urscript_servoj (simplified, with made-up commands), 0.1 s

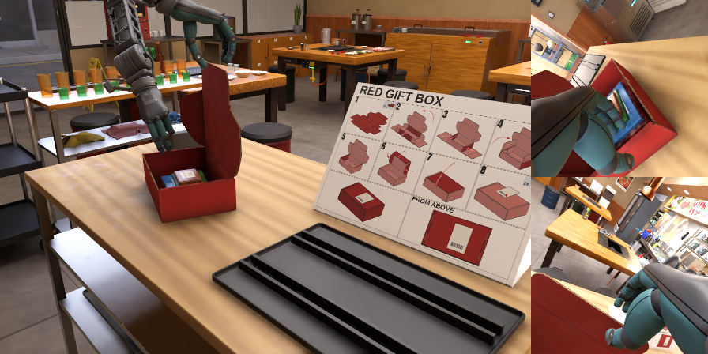R joints -41 51 -53 135 120 80 -78, 153 -211 1140, 19 -8 -98, 92 -34 20, 34, tips 15 23 124, 21 72 125, 4 72 125, -13 71 122. L joints 32 18 -124 85 -17 -22 27, 107 -34 917, 27 -7 -96, 34 94 3, 37, tips 15 -21 124, 24 -73 125, 6 -73 125, -10 -41 66. Torso joints 745. Base. Camera -430 -1031 1262, 62 69 -37, 74 -67 -1
right: servoj([-0.7130, 0.8873, -0.9185, 2.3494, 2.1013, 1.3958, -1.3635])
right: rq_move(166)
right: set_thumb([0.015, 0.023, 0.124])
right: set_index([0.021, 0.072, 0.125])
right: set_middle([0.004, 0.072, 0.125])
right: set_ring([-0.013, 0.071, 0.122])
left: servoj([0.5561, 0.3195, -2.1663, 1.4838, -0.2920, -0.3870, 0.4657])
left: rq_move(157)
left: set_thumb([0.015, -0.021, 0.124])
left: set_index([0.024, -0.073, 0.125])
left: set_middle([0.006, -0.073, 0.125])
left: set_ring([-0.010, -0.041, 0.066])
set_torso([0.745])
set_base([0.000, 0.000, 0.0000])

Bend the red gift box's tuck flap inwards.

right: servoj([-0.6981, 0.8725, -0.9155, 2.3082, 2.1081, 1.3731, -1.3482])
right: rq_move(200)
right: set_thumb([0.016, 0.032, 0.122])
right: set_index([0.021, 0.065, 0.124])
right: set_middle([0.004, 0.068, 0.124])
right: set_ring([-0.013, 0.066, 0.122])
left: servoj([0.5142, 0.2947, -2.1369, 1.3887, -0.3219, -0.3328, 0.4734])
left: rq_move(154)
left: set_thumb([0.015, -0.020, 0.124])
left: set_middle([0.006, -0.074, 0.125])
set_base([0.000, 0.000, -0.0004])
